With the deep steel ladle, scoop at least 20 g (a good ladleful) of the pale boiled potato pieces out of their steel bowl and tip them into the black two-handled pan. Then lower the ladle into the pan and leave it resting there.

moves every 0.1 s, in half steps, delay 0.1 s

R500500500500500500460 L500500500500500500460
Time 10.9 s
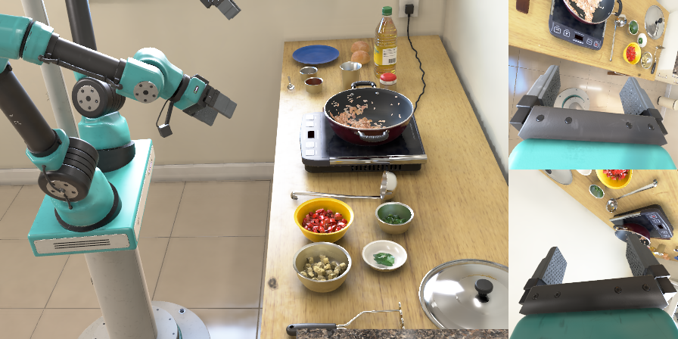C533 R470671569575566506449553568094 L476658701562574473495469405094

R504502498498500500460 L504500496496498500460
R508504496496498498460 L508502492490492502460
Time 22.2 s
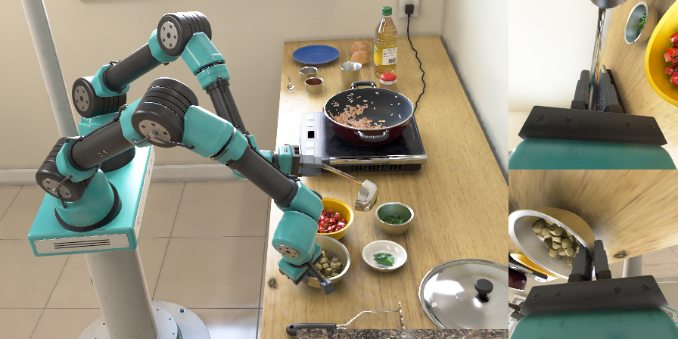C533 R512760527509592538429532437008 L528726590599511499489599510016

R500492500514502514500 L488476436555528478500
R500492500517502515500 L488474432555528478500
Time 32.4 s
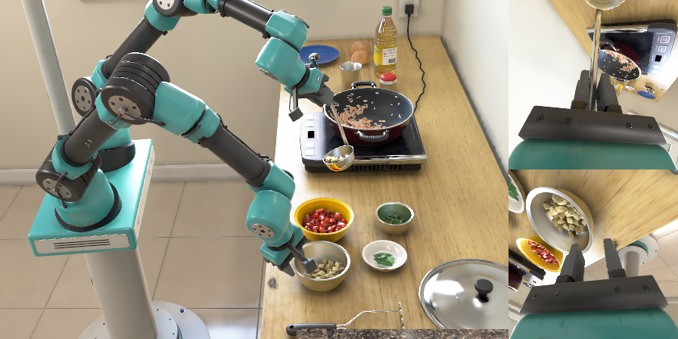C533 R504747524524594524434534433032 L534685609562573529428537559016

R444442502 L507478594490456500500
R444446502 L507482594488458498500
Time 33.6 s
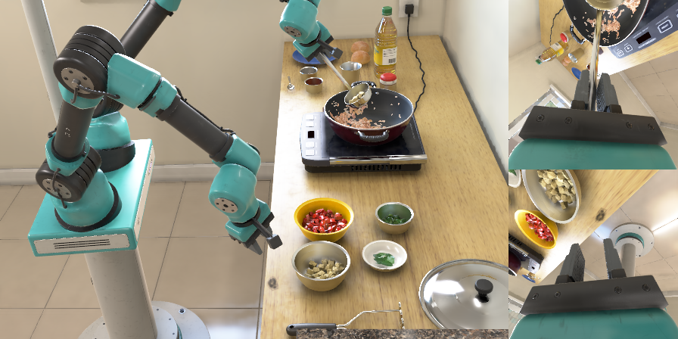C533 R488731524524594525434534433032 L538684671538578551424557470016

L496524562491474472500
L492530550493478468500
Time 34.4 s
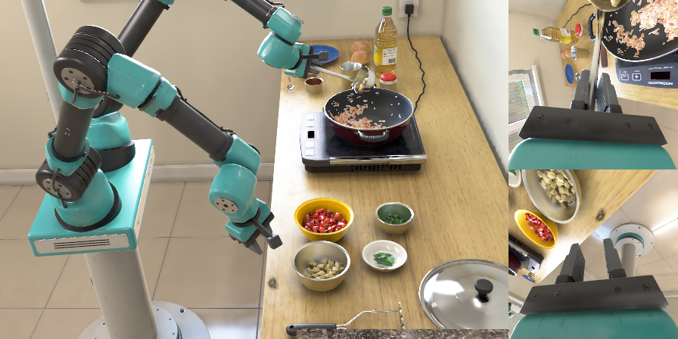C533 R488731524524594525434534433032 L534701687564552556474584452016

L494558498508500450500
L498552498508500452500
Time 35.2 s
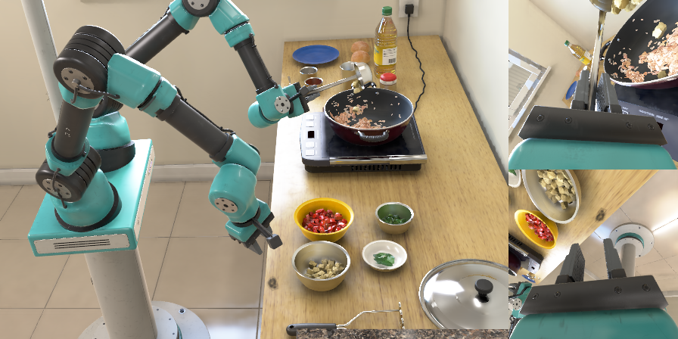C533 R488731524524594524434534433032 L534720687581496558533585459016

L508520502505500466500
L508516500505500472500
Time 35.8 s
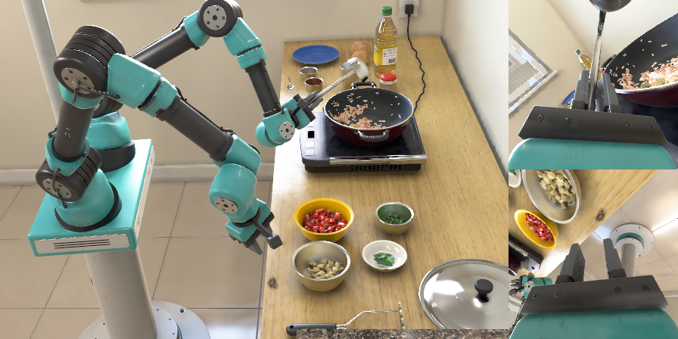C533 R488731524524594525434534433032 L535724687577473558555574462016

hold
hold
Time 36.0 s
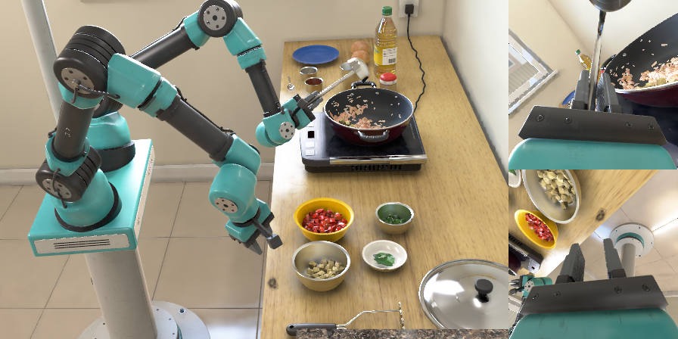C533 R488731524524594525434534433032 L535724687577473558555574462016

hold
hold
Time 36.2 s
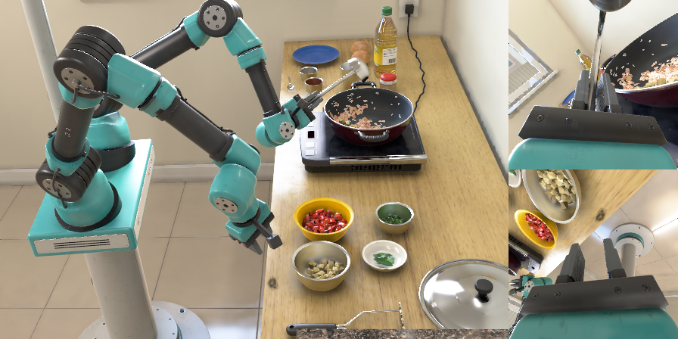C533 R488731524524594525434534433032 L535724687577473558555575462016

L500498498496502504500
L498496496488504512500
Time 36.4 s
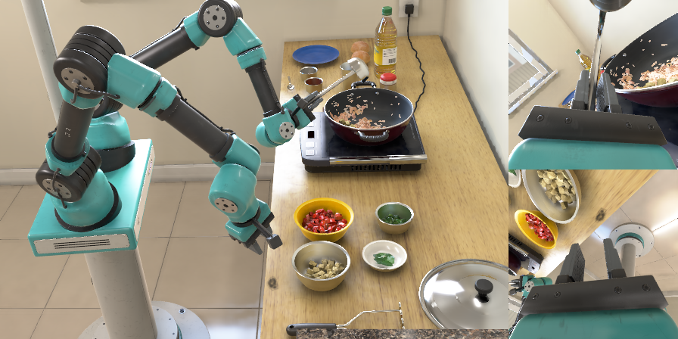C533 R488731524524594525434534433032 L535724687577474558554575462016

L498490492479506525500
L498484490471508535500
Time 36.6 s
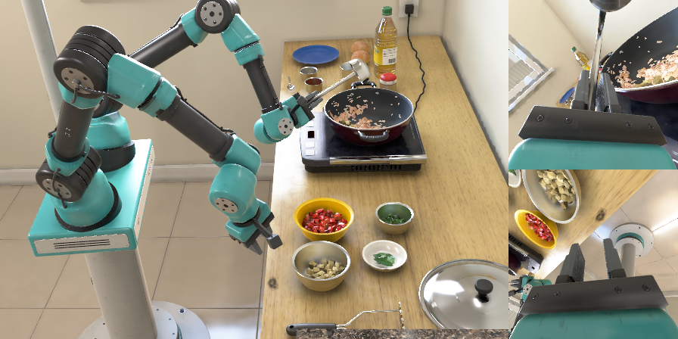C533 R488731524524594525434534433032 L535724686580482558548576457016

L500478490465510539500
L502476492461510543500
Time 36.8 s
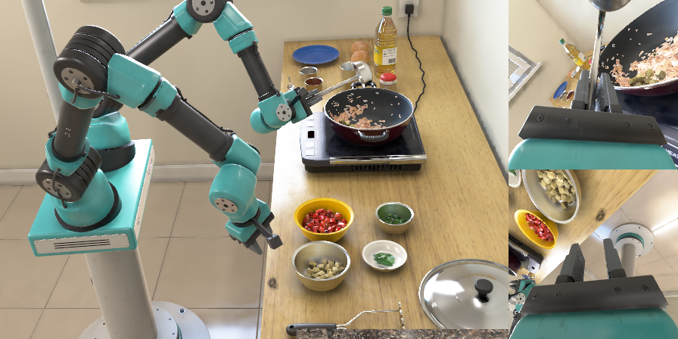C533 R488731524524594525434534433032 L535722685583501556535577447016

L506478496461508543500
L510478496461508541500
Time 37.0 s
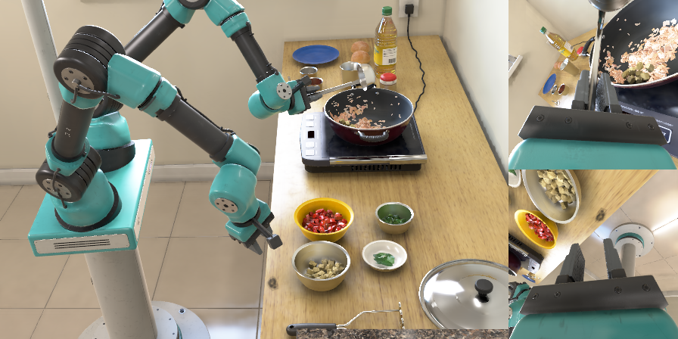C533 R488731524524594525434534433032 L535720684583523552520573435016

L518486495459506537500
L524496495457502534500
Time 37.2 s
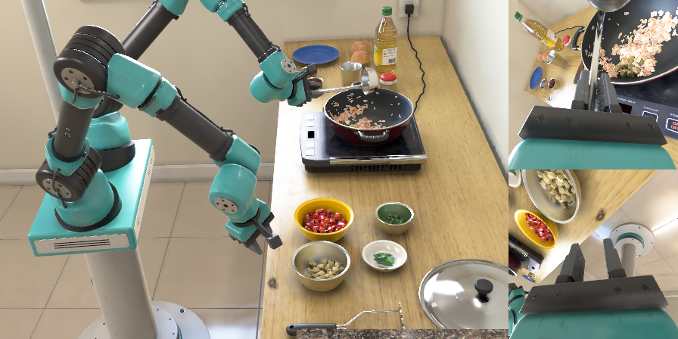C533 R488731524524594525434534433032 L536718684579542545507566425016

L530506493453498532500
L534516491453496528500
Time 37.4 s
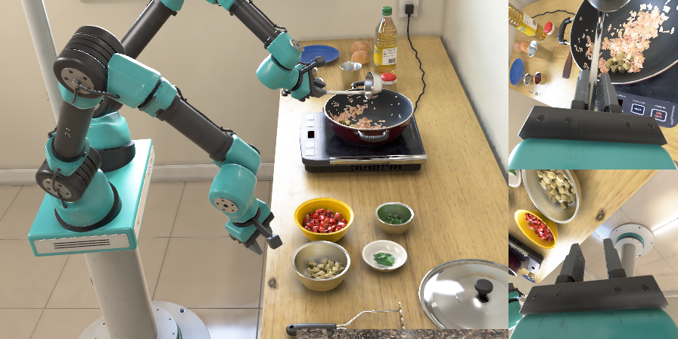C533 R488731524524594525434534433032 L539718683572559537499553415016

L538524491453494524500
L540530493453490522500
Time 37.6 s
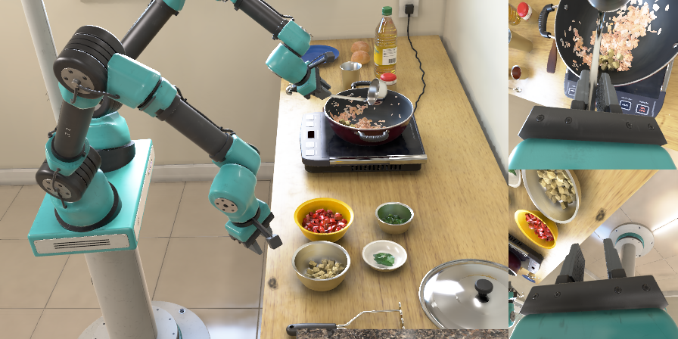C533 R488731524524594525434534433032 L543720681564572526496537407016

L538534495459490519500
L536538497467492515500
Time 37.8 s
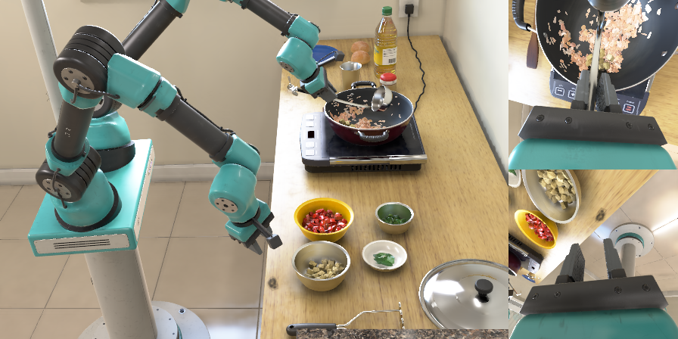C533 R488731524524594525434534433032 L547723680556581516497521402016

L528540501476494511500
L520540501486496506500
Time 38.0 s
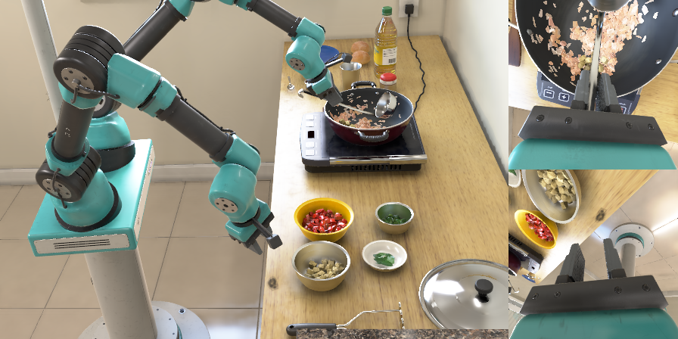C533 R488731524524594525434534433032 L550727680551585508499510400016

L512538502
L508530502
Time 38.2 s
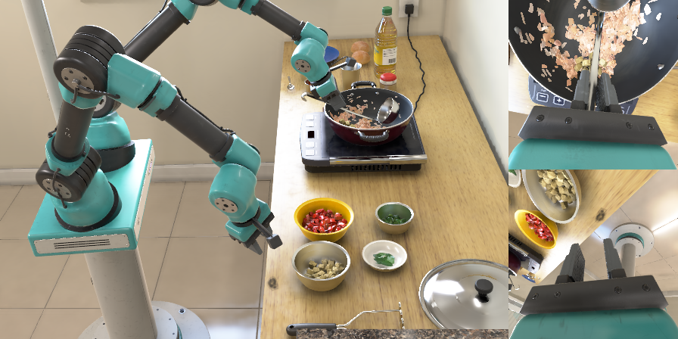C533 R488731524524594525434534433032 L552731680549587505500506400016

L504520502
hold
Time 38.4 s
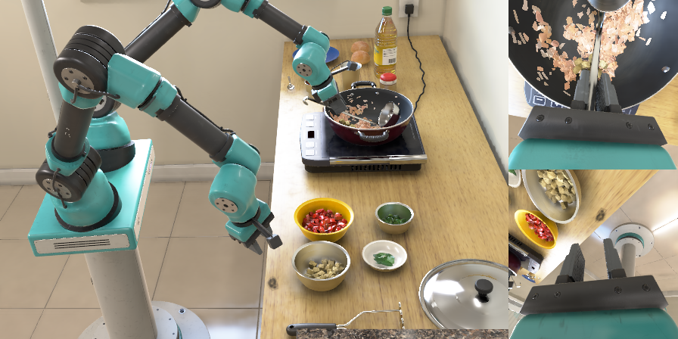C533 R488731524524594525434534433032 L553734680549587505500506400016

hold
hold
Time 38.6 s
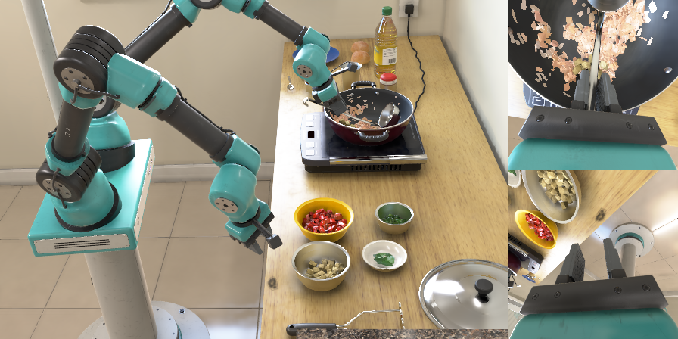C533 R488731524524594525434534433032 L553735680549587505500506400016

hold
hold
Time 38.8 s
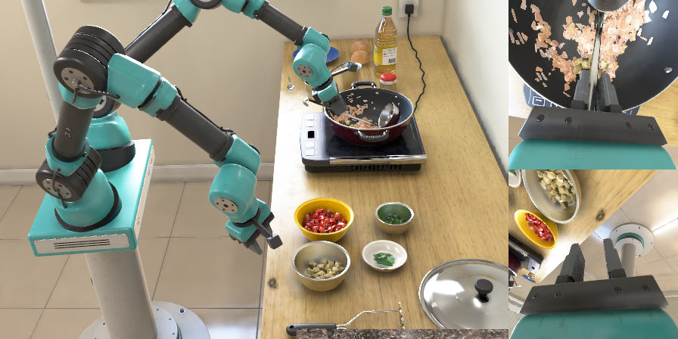C533 R488731524524594525434534433032 L553735680549587505500506400016

L500504500
L500508500
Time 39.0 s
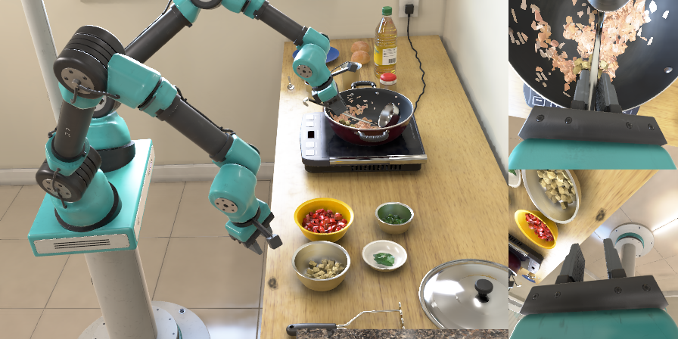C533 R488731524524594525434534433032 L553735680549587505500506400016

L500510500
L500510500
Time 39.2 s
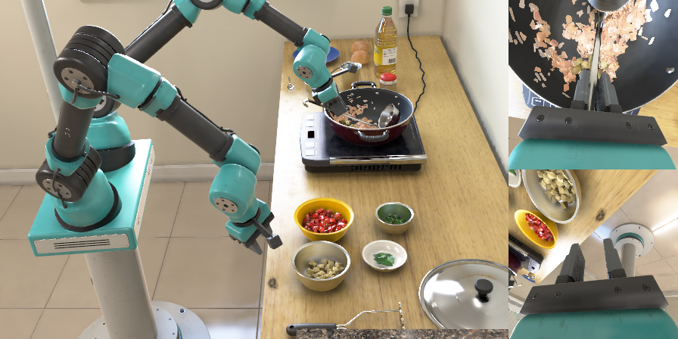C533 R488731524524594525434534433032 L553736680549587505500506400016

L500512500
L500512500
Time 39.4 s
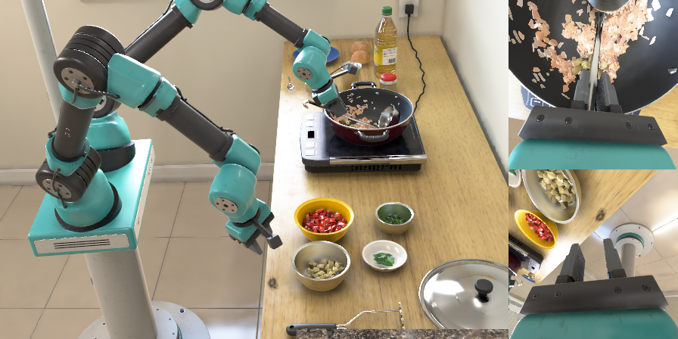C533 R488731524524594525434534433032 L553737680550587505500506400016

L500512500
L500512500
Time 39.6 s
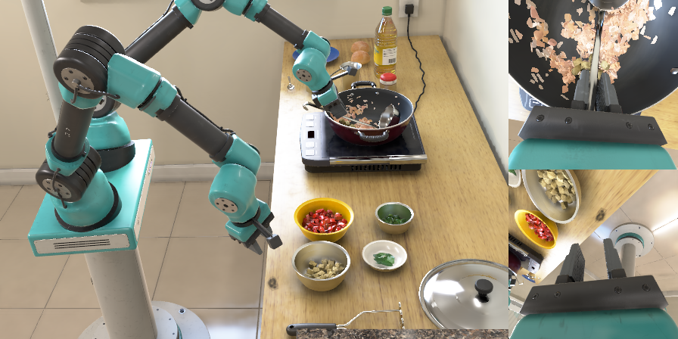C533 R488731524524594525434534433032 L553738680550587505500506400016

L500500500500500500500
L500498500
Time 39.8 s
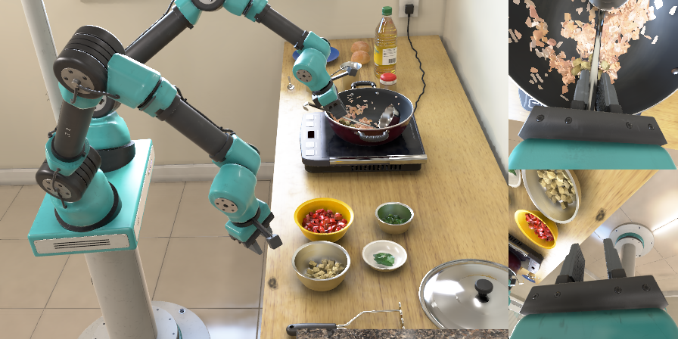C533 R488731524524594525434534433032 L553738680550587505500506400016

hold
hold
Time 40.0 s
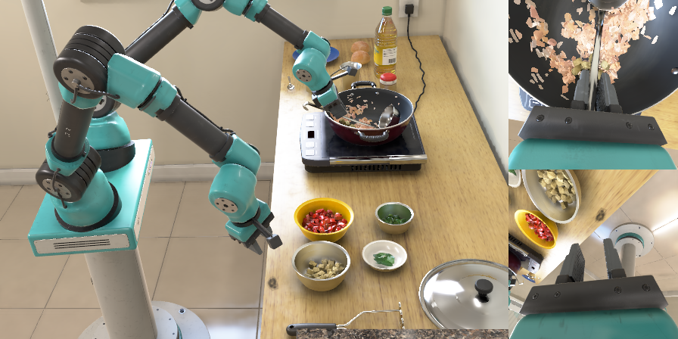C533 R488731524524594525434534433032 L553738680550587505500506400016

hold
hold
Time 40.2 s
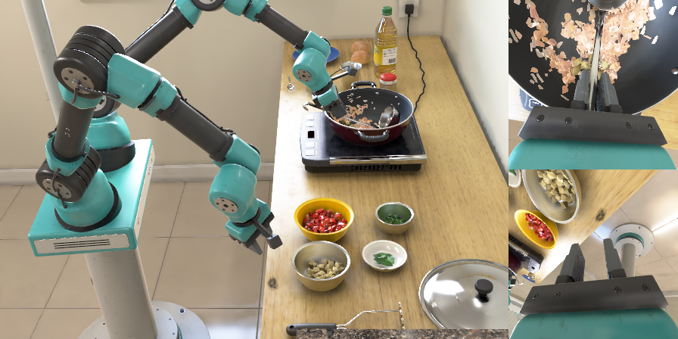C533 R488731524524594525434534433032 L553738680550587505500506400016

hold
hold
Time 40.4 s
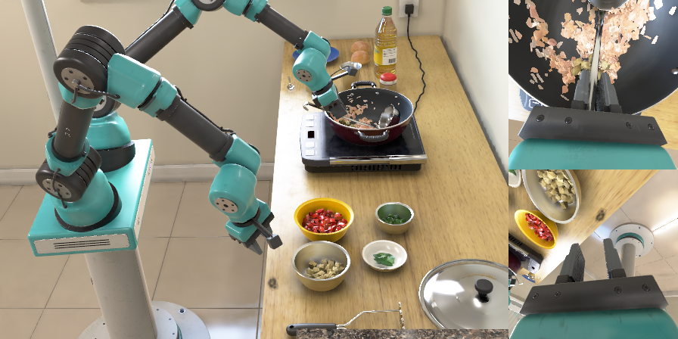C533 R488731524524594525434534433032 L553738680550587505500506400016

L500500500500500500525
hold
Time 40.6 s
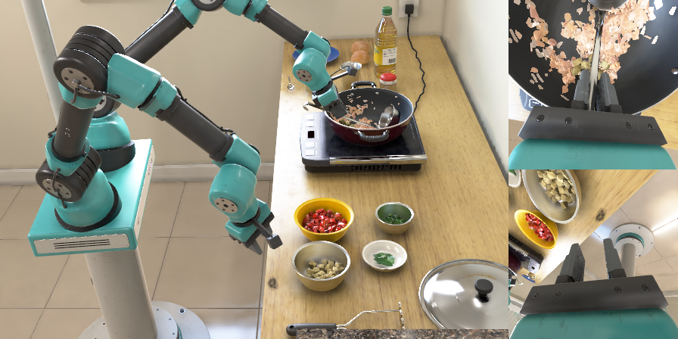C533 R488731524524594525434534433032 L553738680550587505500506400016

hold
hold
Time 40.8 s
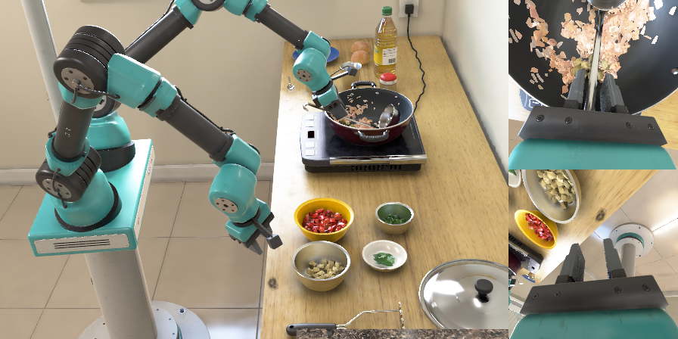C533 R488731524524594525434534433032 L553738680550587505500506400031

hold
hold
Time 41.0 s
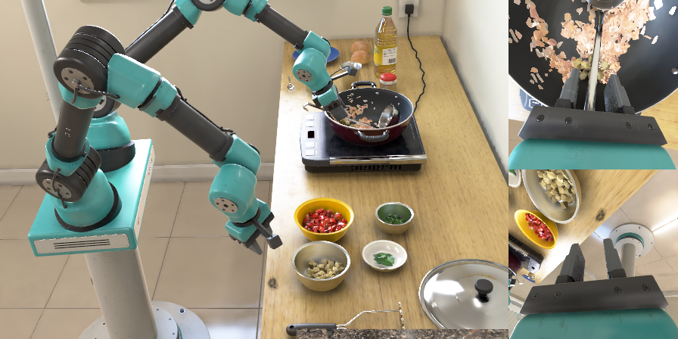C533 R488731524524594525434534433032 L553738680550587505500506400041

hold
hold
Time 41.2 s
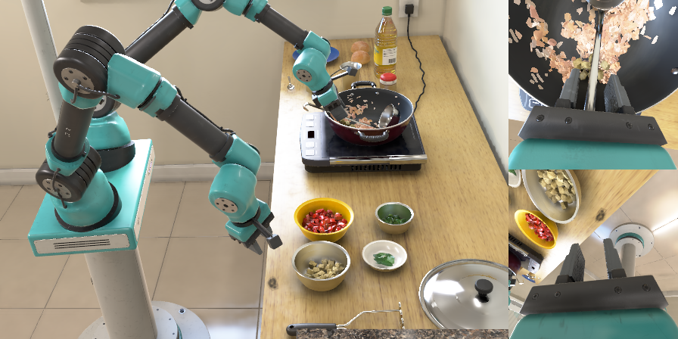C533 R488731524524594525434534433032 L553738680550587505500506400041

hold
L498488500
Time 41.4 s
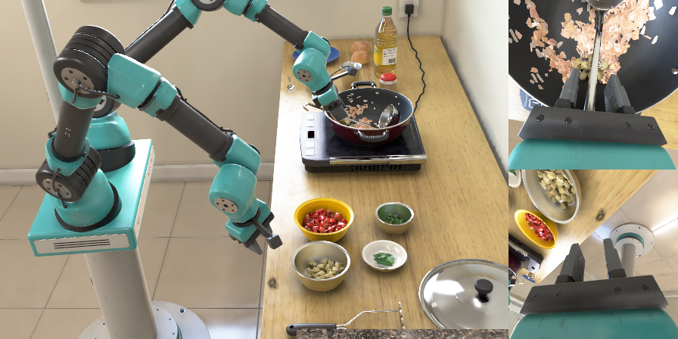C533 R488731524524594525434534433032 L553738680550587505500506400041

L494474498
L490460498
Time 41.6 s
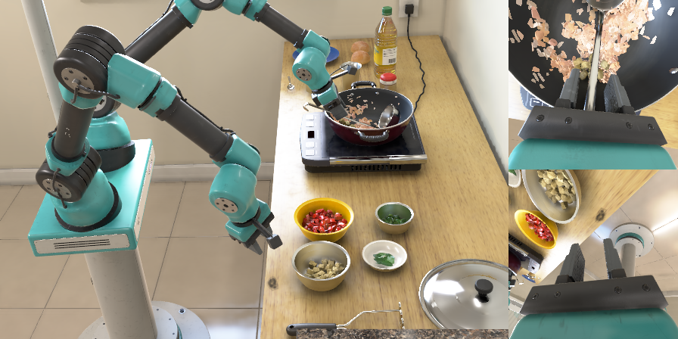C533 R488731524524594525434534433032 L553736680550587505500506400041

L486450500
L478446501
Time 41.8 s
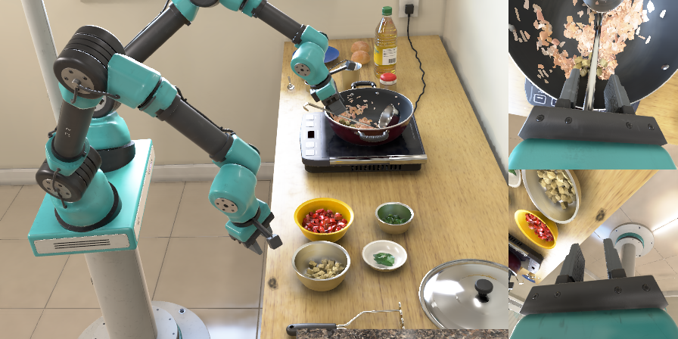C533 R488731524524594525434534433032 L551731680550586505500506400041

L470448497
L456446498
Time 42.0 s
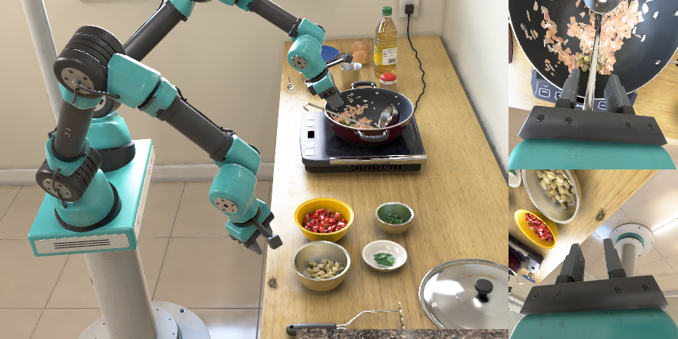C533 R488731524524594525434534433032 L549726680550587505500506400041

L444448498
L430448496
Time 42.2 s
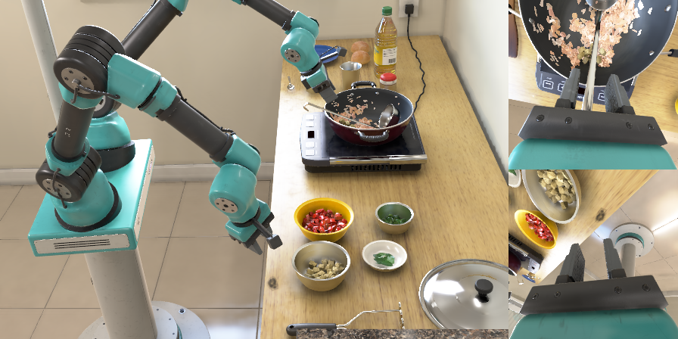C533 R488731524524594525434534433032 L543720680550586505500506400041

L420448495
L420452497
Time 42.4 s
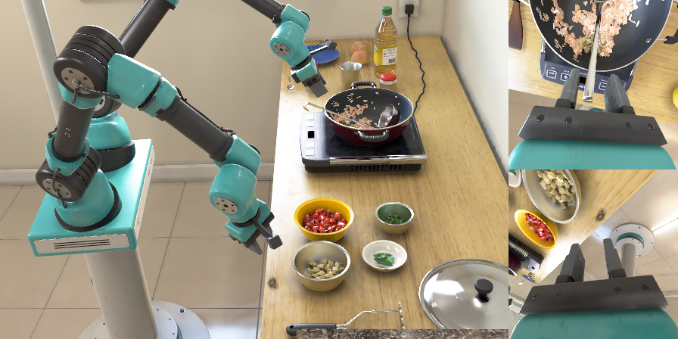C533 R488731524524594525434534433032 L535714680550586505500506400041

L428458497
L448470498
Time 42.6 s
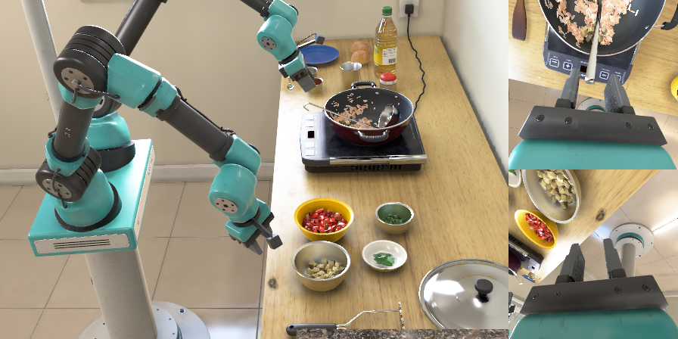C533 R488731524524594525434534433032 L527709679550586505500506400041

L468482497
L484492499
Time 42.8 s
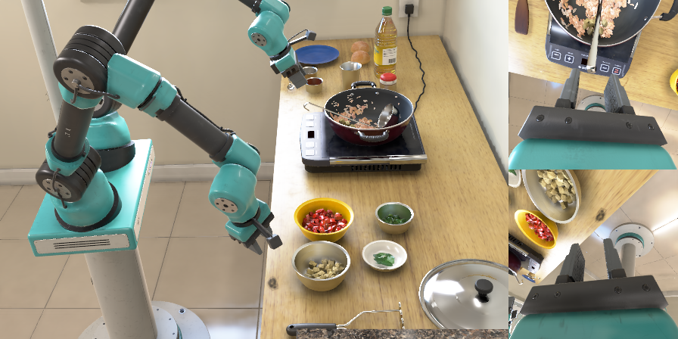C533 R488731524524594525434534433032 L522706679550586505500506400041

hold
hold
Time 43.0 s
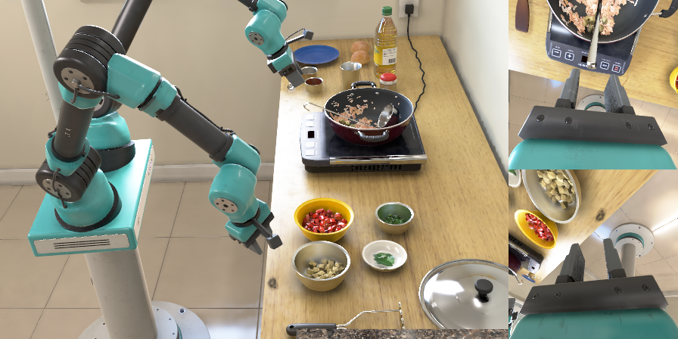C533 R488731524524594525434534433032 L520705679550587505500506400041

hold
hold
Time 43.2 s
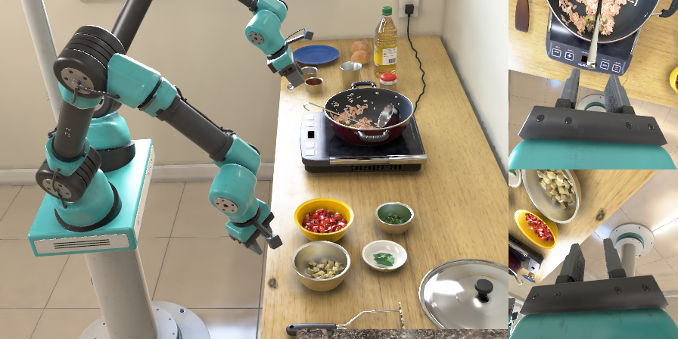C533 R488731524524594525434534433032 L520705679550587505500506400041

hold
hold
